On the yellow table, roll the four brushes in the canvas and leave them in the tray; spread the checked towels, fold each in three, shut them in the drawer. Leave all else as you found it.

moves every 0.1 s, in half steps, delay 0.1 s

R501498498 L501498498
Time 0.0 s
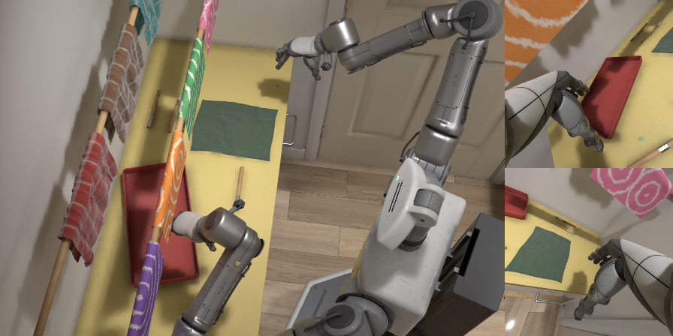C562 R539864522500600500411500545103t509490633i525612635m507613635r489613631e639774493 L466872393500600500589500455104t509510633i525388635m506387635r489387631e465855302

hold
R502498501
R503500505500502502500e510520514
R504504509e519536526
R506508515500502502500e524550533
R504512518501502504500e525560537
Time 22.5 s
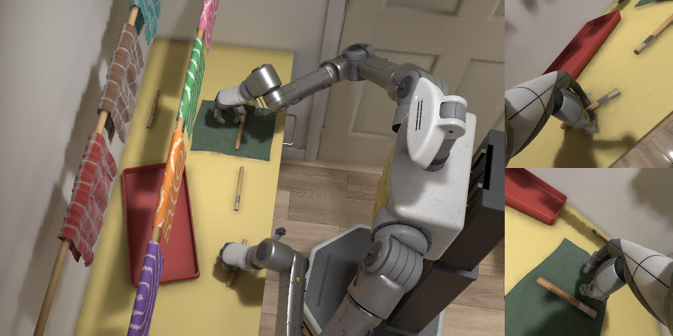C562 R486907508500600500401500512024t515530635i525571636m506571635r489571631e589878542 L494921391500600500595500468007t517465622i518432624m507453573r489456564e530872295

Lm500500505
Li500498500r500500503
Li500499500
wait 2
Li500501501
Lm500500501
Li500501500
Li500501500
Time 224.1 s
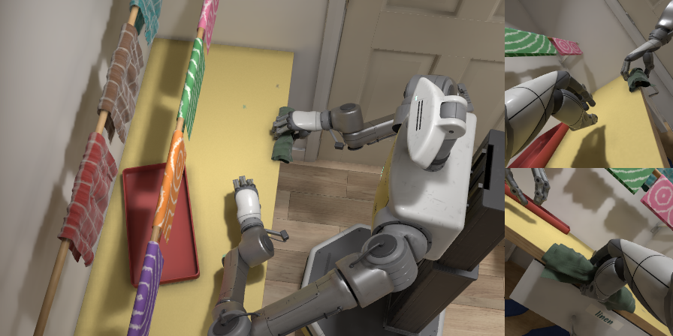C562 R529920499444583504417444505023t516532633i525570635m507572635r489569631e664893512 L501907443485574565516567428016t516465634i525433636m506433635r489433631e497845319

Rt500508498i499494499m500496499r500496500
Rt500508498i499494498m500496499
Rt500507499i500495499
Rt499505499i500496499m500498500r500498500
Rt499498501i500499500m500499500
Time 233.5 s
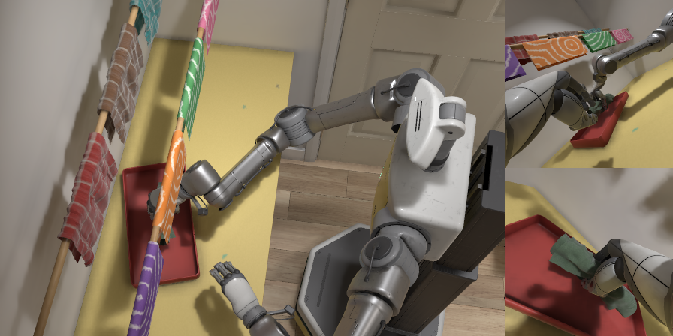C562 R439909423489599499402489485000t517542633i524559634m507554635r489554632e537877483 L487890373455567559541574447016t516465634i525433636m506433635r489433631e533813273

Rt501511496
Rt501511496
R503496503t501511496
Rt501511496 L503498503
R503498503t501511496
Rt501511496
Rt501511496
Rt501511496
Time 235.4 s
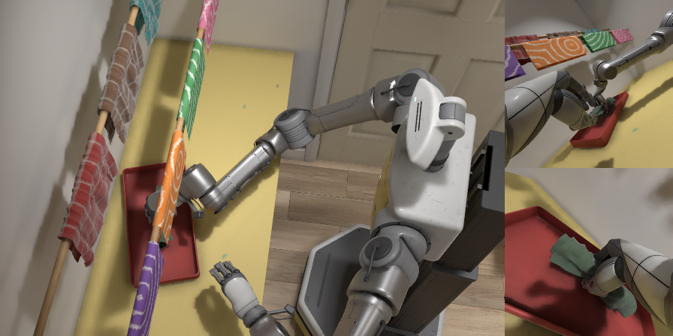C562 R437915423492600499401492485000t517542633i524559634m507554635r489554632e537877480 L487890374455567559541574447016t516465634i525433636m506433635r489433631e533813273

Rt501511496
Rt501511496
R504498501t500509497i500497499m499497499r500500499
Rt499498500i500506501m500508501r500509500
R507498502t497483501i501519501m500524501r500520500
R509496502t496475501i500523501m500529501r500523500
R509498502t496477500i500519500m500520499r500522499
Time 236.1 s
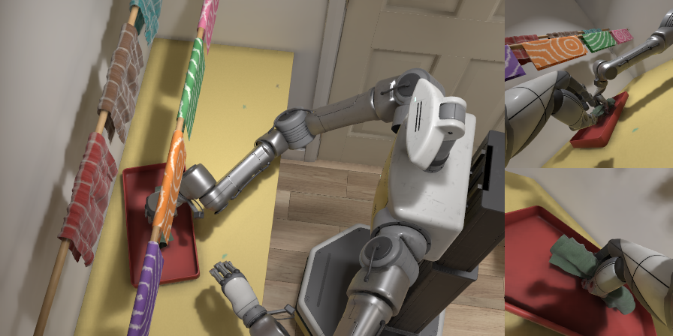C562 R438915423492600499401492485009t517539633i525566635m507563636r489563632e537877481 L487890374455567559541574447016t516465634i525433636m506433635r489433631e533813273

R507498502t498488500m500510499
R507498502
R508496500
R508496500
R509498502t500501500
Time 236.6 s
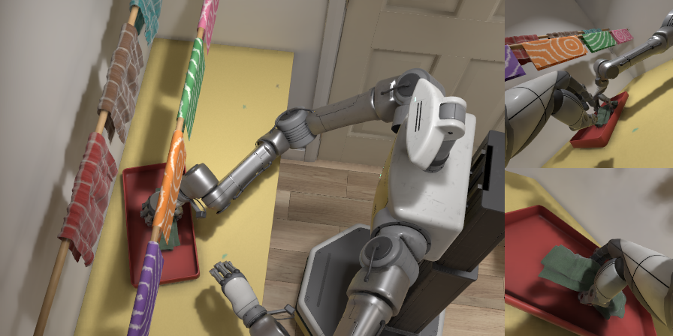C562 R439915423492600499401492485052t513516634i525585635m507584635r489585631e538878481 L487890374455567559541574447016t516465634i525433636m506433635r489433631e533813273

R507498502
R507498502
R507496502
R509498502
R509498502
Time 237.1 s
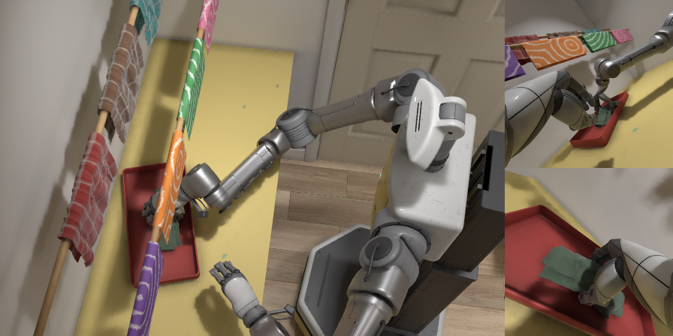C562 R440915423492600499401492485051t513517634i525585635m507584635r489585631e539879482 L487890374455567559541574447016t516465634i525433636m506433635r489433631e533813273

R509498502
hold
R507498502
R507498502
hold
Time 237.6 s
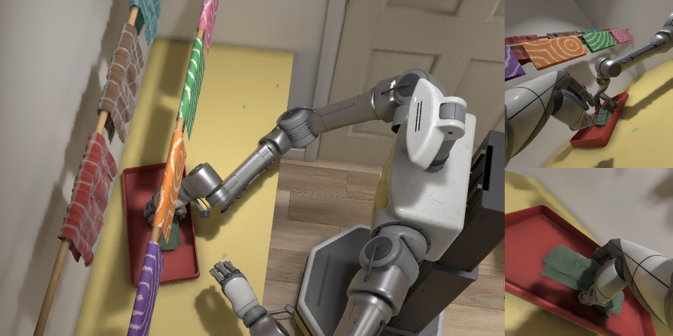C562 R442915423492600499401492485051t513517634i525585635m507584635r489585631e540879483 L487890374455567559541574447016t516465634i525433636m506433635r489433631e533813273

hold
hold
Rt500497500i500503501m500503500r500503500
R500496500t499494500i500507501m500507500r500507500
Rt498491500i500510500m500510500r500509500
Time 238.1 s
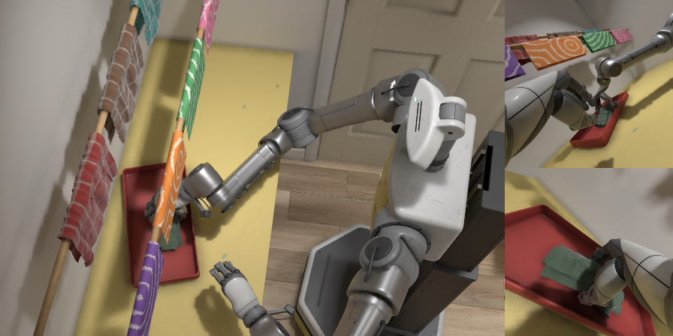C562 R442915424492600499401492485054t513516634i525587636m507586635r488587631e540880483 L487890374455567559541574447016t516465634i525433636m506433635r489433631e533813273

R500496500t498491500i500509500m500509500r500509500
R500496500m500506500
R498496500i500502500
hold
R500496502
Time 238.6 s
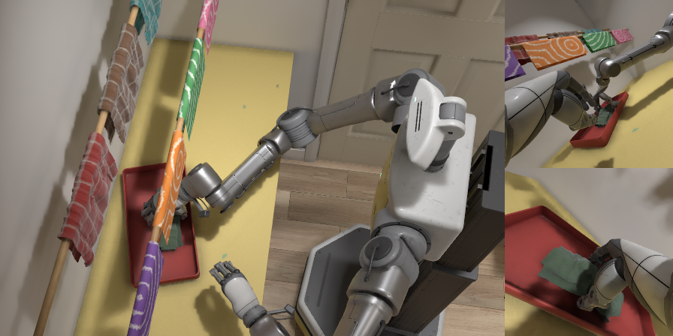C562 R441915423492600499401492485074t511506634i525597636m507597635r488597631e539879483 L487890374455567559541574447016t516465634i525433636m506433635r489433631e533813273

hold
hold
hold
R502492501
R502484501500500502500
R502474501499500504500
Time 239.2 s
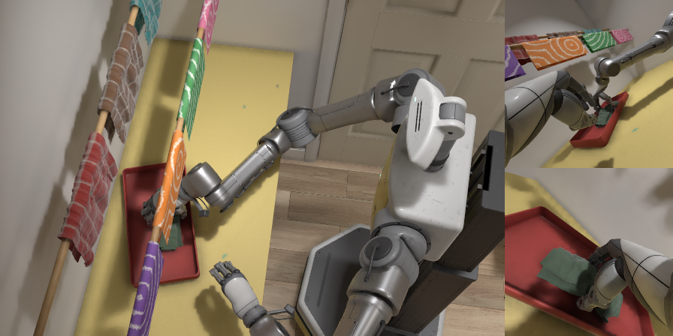C562 R441914423492600499401492485074t511506634i525597636m507597635r488597631e539879483 L487890374455567559541574447016t516465634i525433636m506433635r489433631e533813273

R502470501499500506500
R502468501500500508500
R504468501498500509500
R509470502497500513500e506504515
R514472507498502519500
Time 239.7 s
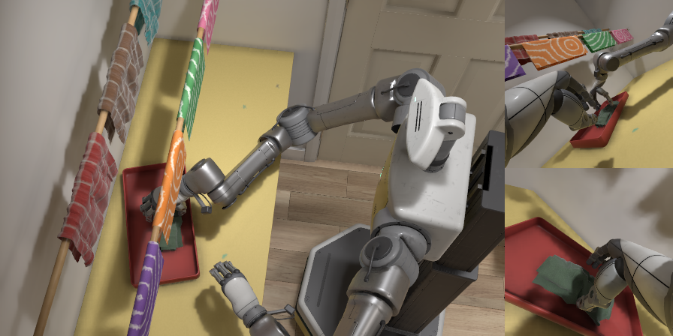C562 R441906423486599498402486486074t511506634i525597636m507597635r488597631e539879484 L487890374455567559541574447016t516465634i525433636m506433635r489433631e533813273

R522474513497502523500
R532478521496502526500
R541480525496502528500
R546480530496504528500
R546480530496504528500
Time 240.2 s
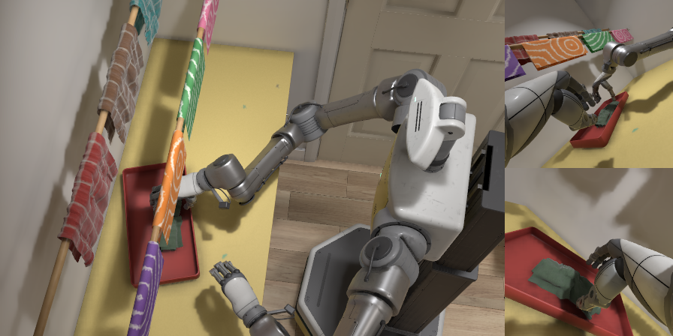C562 R447900428464593496407464488074t511506634i525597636m507597635r488597631e548886492 L487890374455567559541574447016t516465634i525433636m506433635r489433631e533813273

R546482530498504525500
R549482532497504523500
R551482533497504523500e556530530
R554484536499504523500e561528531
R556486538499504521500e566528527
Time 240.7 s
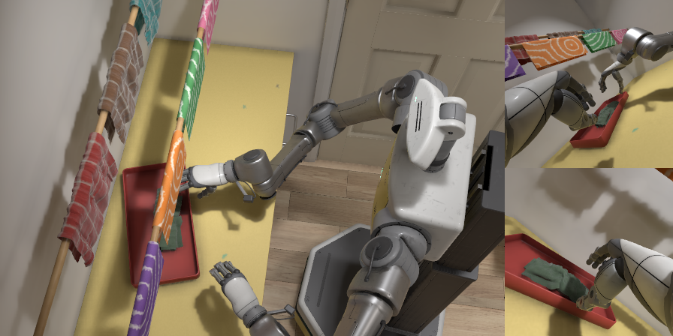C562 R459895436444583496417444492074t511506634i525597636m507597635r488597631e563896500 L487890374455567559541574447016t516465634i525433636m506433635r489433631e533813273

R559486541497506521500e574528526
R561486541497506521500
R552488537498504519500
R538492528499502515500
R520498516
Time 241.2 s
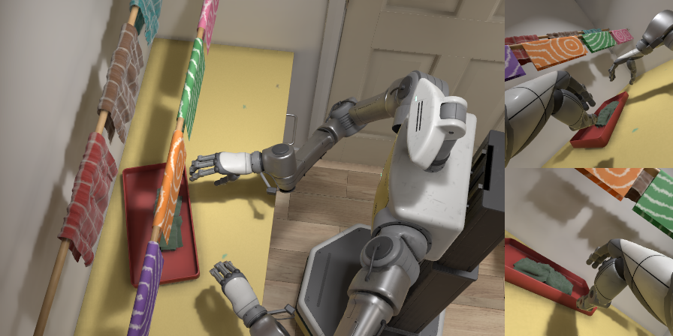C562 R472891445430572497428430496074t511506634i525597636m507597635r488597631e582903507 L487890374455567559541574447016t516465634i525433636m506433635r489433631e533813273

R510500506
hold
hold
hold
B503497499
B510487495
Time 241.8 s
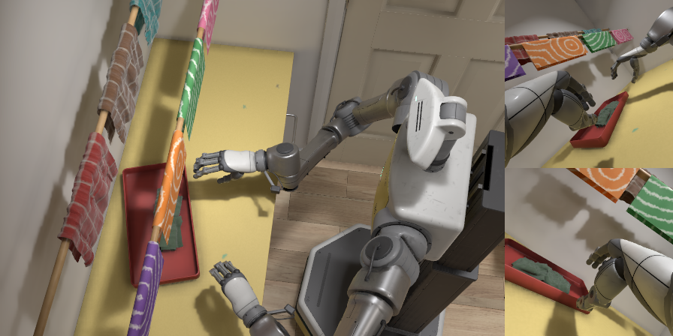C562 R474891446429570497430429497074t511506634i525597636m507597635r488597631e586904508 L487890374455567559541574447016t516465634i525433636m506433635r489433631e533813273

B519474489
B527463484
B532458482
R501498504500500500500 B531459482
R503496495 B525466485
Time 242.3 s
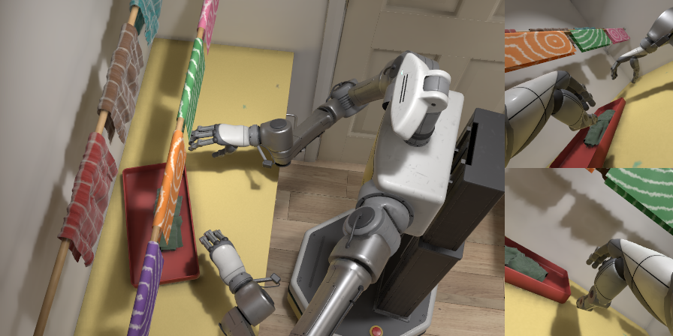C562 R468891473429571500429429500074t511506634i525597636m507597635r488597631e584903525 L478890399458567561538574445016t516465634i525433636m506433635r489433631e521814293

B516477490
hold
hold
hold
hold
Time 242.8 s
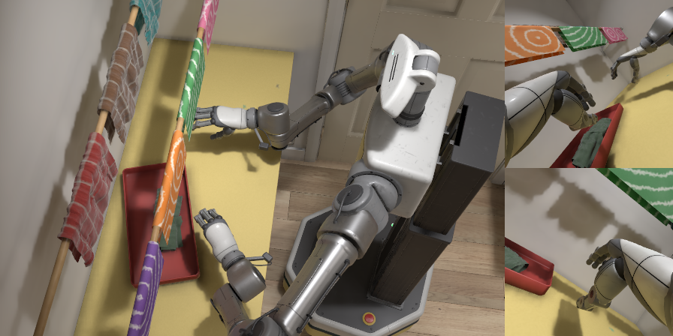C562 R467891484429570502430429501074t511506634i525597636m507597635r488597631e583904537 L475890410459567562537574444016t516465634i525433636m506433635r489433631e514813307

hold
hold
hold
hold
hold
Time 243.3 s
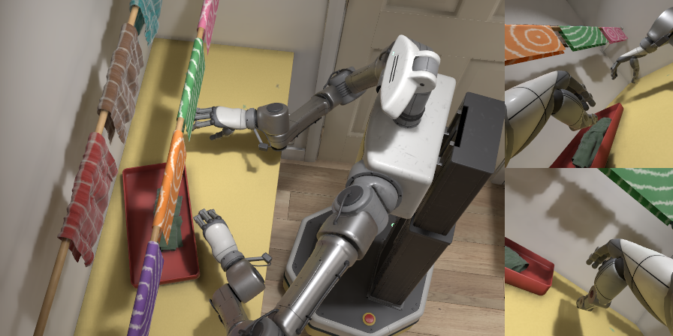C562 R467891484429571502429429502074t511506634i525597636m507597635r488597631e583904537 L475890411459567562537574444016t516465634i525433636m506433635r489433631e513813308

hold
hold
R502492501e498494500 L502492501e498494500
R502478501e498480500 L502478501e498482500
R502466501e498468500 L502466501e498470500
R502466501e500466498 L502466501e498468500
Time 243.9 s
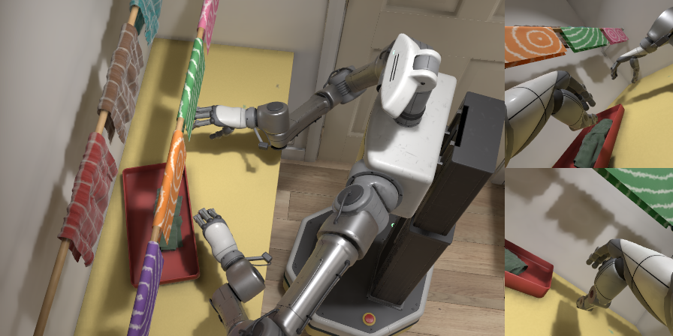C562 R467888484429571502430429502074t511506634i525597636m507597635r488597631e582902537 L475887411459567562537574444016t516465634i525433636m506433635r489433631e514812307

R502478501e500478498 L502478501e497480503
Re498492499
hold
hold
hold
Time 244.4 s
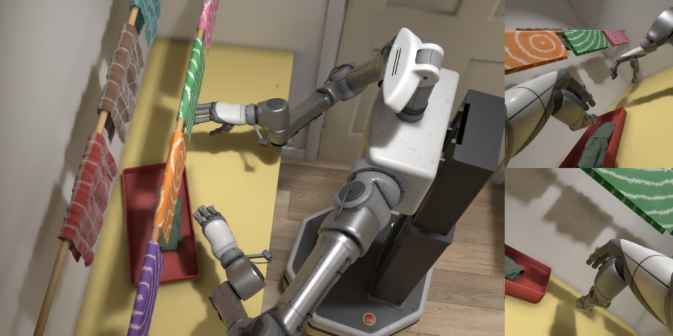C562 R467885484429571502429429502074t511506634i525597636m507597635r488597631e583897537 L475884411459567562537574444016t516465634i525433636m506433635r489433631e513807308

Ri500501500 L503496503
R501494512501504504500t501503500i500497500m500496500r500496500 L502496518503498503500t499503500i500497500m500497500r500497500
R498490527502506508500t501506500i500494500m500493500r500493500 L501496537505496505500t499507500i500493500m500493500r500493500
R494486543501510514500t502509500i500490500m500490500r500490500 L499496558510494508500t499508500i500492500m500492500r500492500
R490482554502514518500t502511500i500489500m500489500r500489500 L497494575513492509500i500494500m500494500r500494500
R489480558503516520500t502510500i500489500m500489500r500489500e514504497 L495492583513492511500
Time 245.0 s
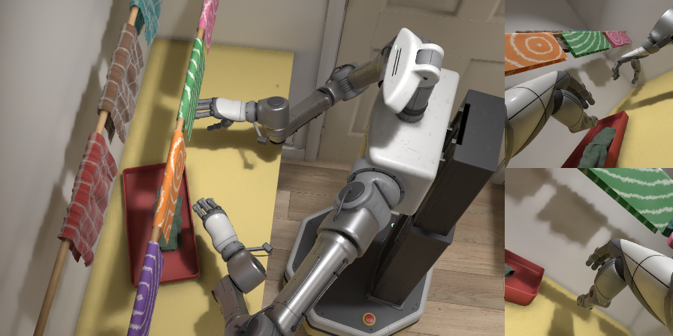C562 R466883489426567506433425504063t512511634i525591636m507590635r488590631e584898537 L474883418456563563536577448028t515471635i525427636m506427635r489427631e510813310

R489478558505518519500t502510500i500489500m500489500r500490500e510502500 L493490584515492513500
R491480558505518519500t501508500i500495500m500495500r500495500e509504496 L493490582515492513500t500501500
R491480556503516520500t500502500i500495500m500496500r500496500e507506494 L490488580515490511500
R491482556503516520500t500502500e505504497 L490486580513490511500
R492482553503516520500t500504499i500495499m500497499r500499500e501502498 L488488581513492513500
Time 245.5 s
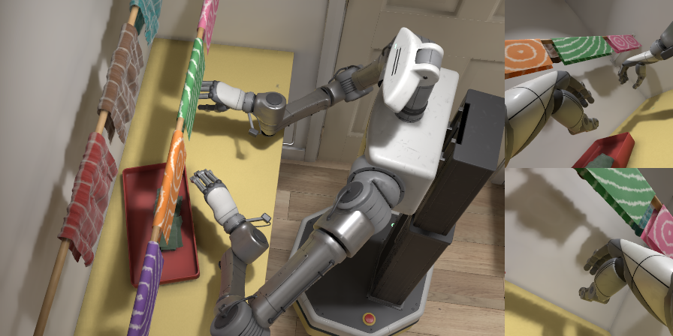C562 R462877505417553519448415510037t514524634i525578636m507577635r489577631e588899536 L471880439445550567531586461034t515474634i525425636m506424635r489424631e499832323

R494484553505514521500t500501500i500499500m500499500e500498502 L488488581515492513500
R494484553505512521500t500501500i500501500e498494511 L488486579515490513500
R494486553507510521500m500501500e497488523 L486484579514486515500
R494486553509506522500i500501500 L484484580513484520500
R494486553512504524500 L482484580513484521500e483558594
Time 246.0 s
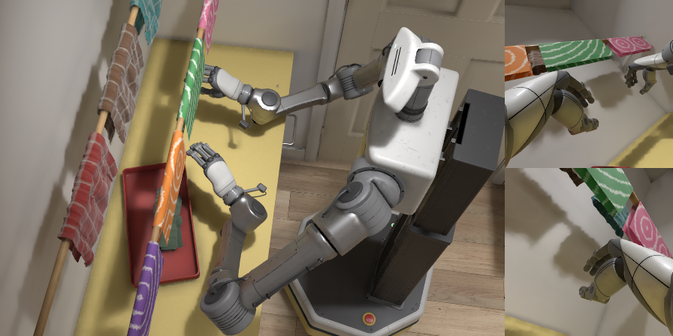C562 R459873519412536531466407512033t514526634i525576636m507575635r489576631e588898539 L467877459434535567524594475034t514474634i525425636m506424635r489424631e492849341

R496484550512504524500 L482484578513484521500e486550596
R495486548509504522500 L479480577513484521500e490546597
R495488548509502522500 L477482575513484520500e495542598
R497486546511502522500 L474480574513484520500e497534599
R497488546511504522500 L475478576513484520500e500528603
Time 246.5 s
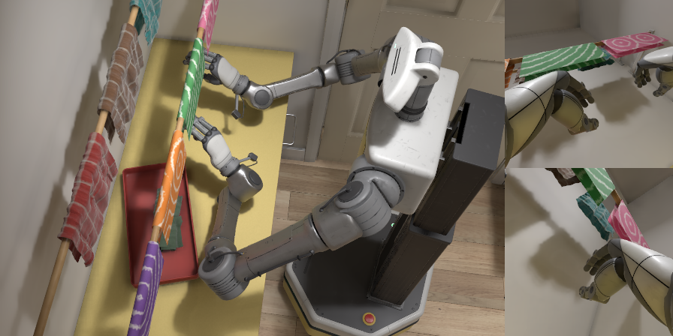C562 R457869532408514537486401503033t515526634i525576636m507576635r489576631e586892549 L460872480421513559508599489034t514474634i525425636m506424635r489424631e489862366

R497488546509504522500 L473476574513482520500e505522606
R496490544509504520500 L470478571513484520500
R498490533509504519500 L475480557510486516500
R500494525507502513500 L483486541507490511500
L493490520503496505500
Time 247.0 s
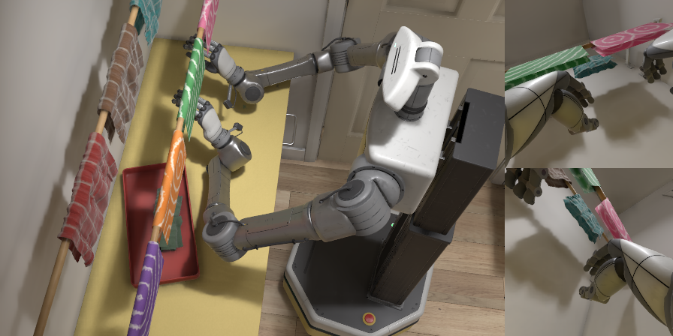C562 R456866544409493540505400494033t515526634i525576636m507576635r489576631e582886555 L452866498412493548492600500034t514474634i525425636m506424635r489424631e490868392

R500496502
R501498498500502500500 L501496496500500500500
L501498496
R501498498
hold
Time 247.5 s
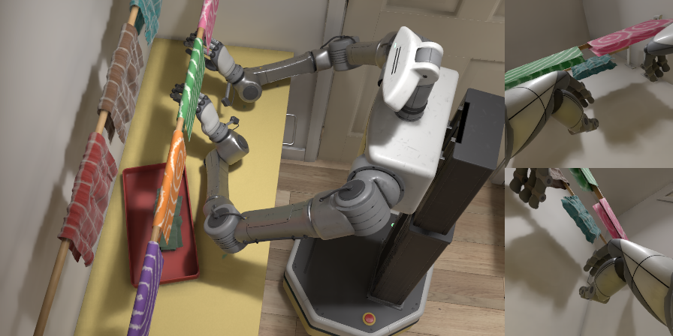C562 R456865545409490541508401492033t515526634i525576636m507576635r489576631e581885556 L450865501412490546489599502034t514474634i525425636m506424635r489424631e490868396

hold
R501496496 L501498496
L501498494
R501498496
hold
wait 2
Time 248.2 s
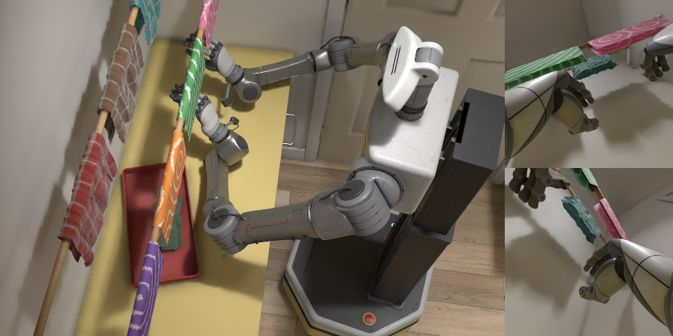C562 R456865545409490541508401493033t515526634i525576636m507576635r489576631e581885555 L450865500412490546489599501034t514474634i525425636m506424635r489424631e490868395

Le510514500
L502498500e529540491
Le546560487
Le553564489
Le558560492
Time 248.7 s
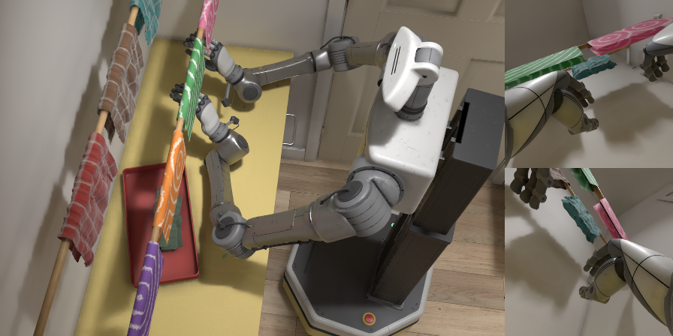C562 R456865545409490541508401493033t515526634i525576636m507576635r489576631e581885555 L450865501411490545489599501034t514474634i525425636m506424635r489424631e495875394

Le560558500
Le561554504
Le562550510
Le563544514
Le555536516
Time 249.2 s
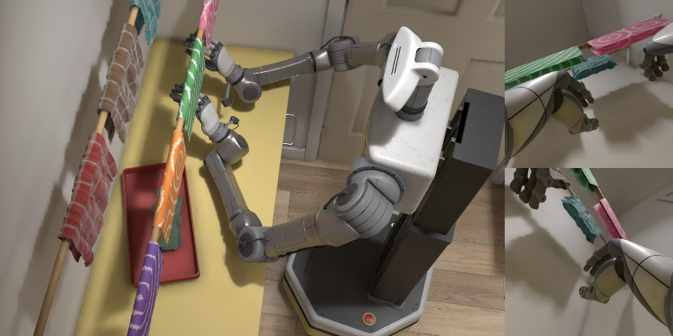C562 R456865545409490541508401493033t515526634i525576636m507576635r489576631e581885555 L450865501411490545489599501034t514474634i525425636m506424635r489424631e511890393

hold
L501498496
L501498496
hold
hold
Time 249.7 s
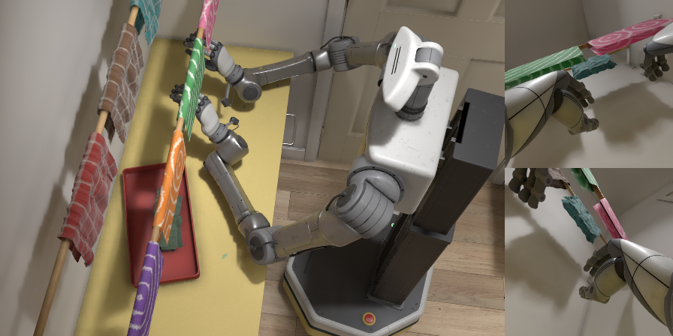C562 R456865545409490541508401493033t515526634i525576636m507576635r489576631e581885555 L450865500412490546489599501034t514474634i525425636m506424635r489424631e518895395

R493490498503500505500 L493492498503500505500
R484484500507500513500 L483484498505500513500
R473474500510500518500 L471476499507498519500
R467466500513502521500 L467468500510498524500
R465460498514502525500 L467460500511498528500
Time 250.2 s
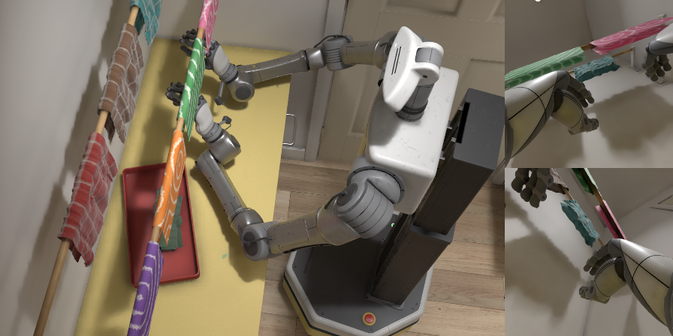C562 R452861546411479540517402487033t515526634i525576636m507576635r489576631e575883555 L446861500413479544479598505034t514474634i525425636m506424635r489424631e514891397

R468458497516500525500 L469456499511500528500
R473454498516500525500 L471454501510500526500
R476450502514502525500 L476452502510498526500e457448543
R478448503514500525500 L480448501510498526500
R480444501514500523500 L480444501510500526500
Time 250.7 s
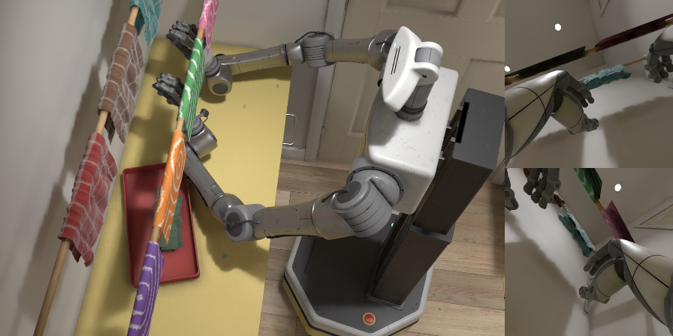C562 R444849546419453536539412474033t515526634i525576636m507576635r489576631e559876552 L439849501421454541455588514034t514474634i525425636m506424635r489424631e502880405

R482442500514500523500 L480440501510500526500
R482438502514500523500 L482438500510498526500e464432554
R484434502514498525500 L485434499510498526500
R486432501512498524500 L487432499512500526500
R492442500510500518500 L492444500509500520500
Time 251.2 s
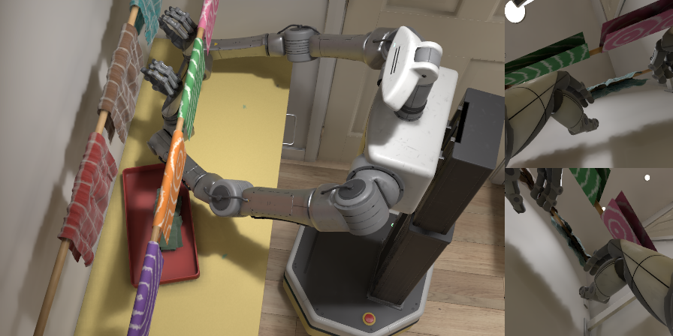C562 R440833546432433528558427464033t515526634i525576636m507576635r489576631e543864548 L434833501435433535436573521034t514474634i525425636m506424635r489424631e493864416

R496456499508500515500 L496456501506500515500
R501476498 L500474498
L503488495502500501500
R503496497 L503498495
hold
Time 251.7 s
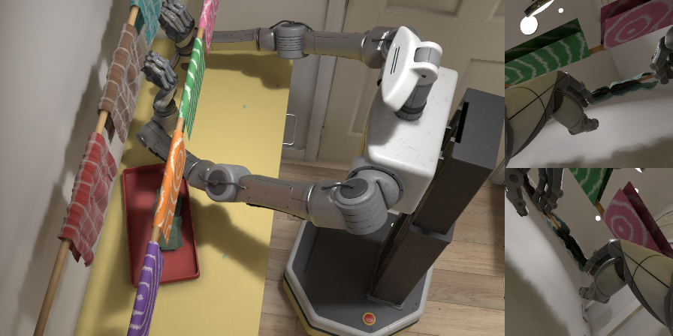C562 R439826547437426525564433461033t515526634i525576636m507576635r489576631e536857545 L433826502441426532429566524034t514474634i525425636m506424635r489424631e491856423

hold
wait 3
R505496497 L505496495
L504496493
hold
hold
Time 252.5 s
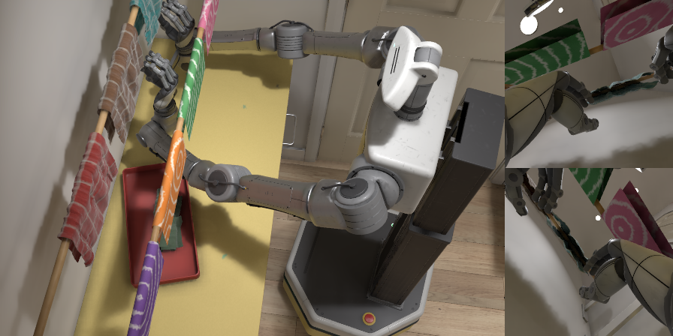C562 R439826546437426525564433461033t515526634i525576636m507576635r489576631e537857545 L433826501441426532429567524034t514474634i525425636m506424635r489424631e491856423

hold
R501484496 L501482498
R497470495 L499468496
R492456494 L497454495
R490450492 L495450495
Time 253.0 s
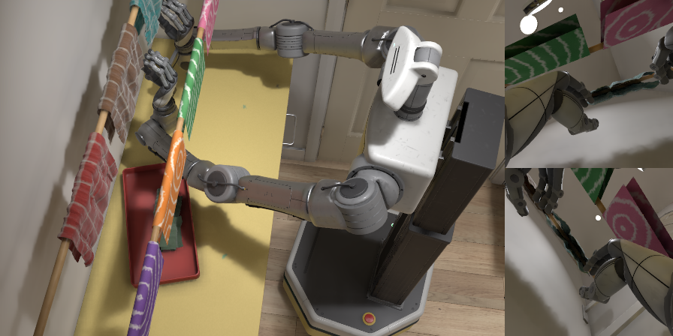C562 R438823546437426525564433461033t515526634i525576635m507576635r489576631e536856546 L433823502441426532429566524034t514474634i525425636m506424635r489424631e490856422

R492450494 L495448495
R495454497 L497454497
R500458498 L499458496
R501464498 L501464498
R503470497 L501468496
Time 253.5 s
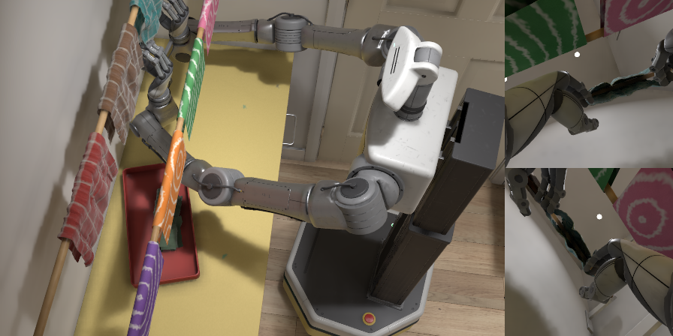C562 R436812546438426525564433461033t515526634i525576635m507576635r489576631e535852549 L431811501441426532429566524034t514474634i525425636m506424635r489424631e486852419

R503472497 L501470496
R503472497 L501472498
R503472497 L503472497
R503472497 L505474497
R503474497 L505474497
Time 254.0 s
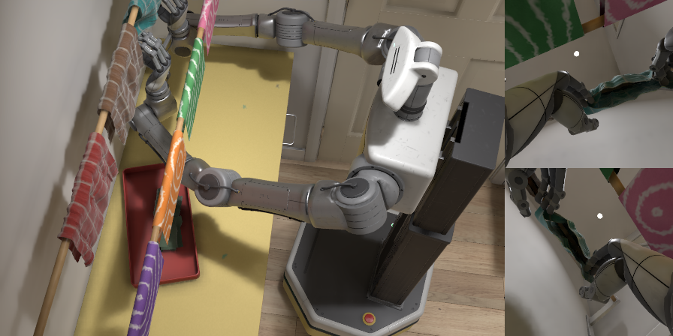C562 R436805546437426525564433461033t515526634i525576636m507576635r489576631e536850551 L430804501441426532429566524034t514474634i525425636m506424635r489424631e485850417

R503478497 L503478497
R503484497 L503484495
R503490497
hold
hold
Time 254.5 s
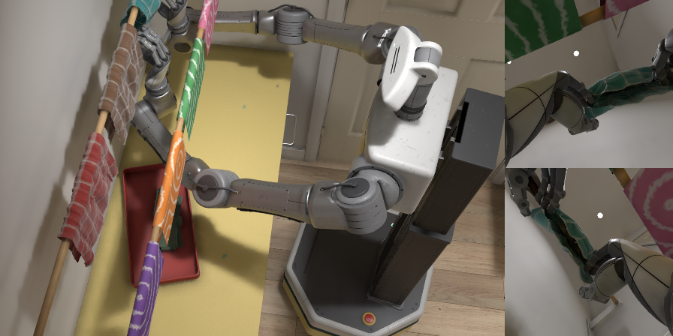C562 R436801546437426525564433461033t515526634i525576636m507576635r489576631e536848552 L431800501441426532429566524034t514474634i525425636m506424635r489424631e484848416

hold
hold
hold
hold
hold
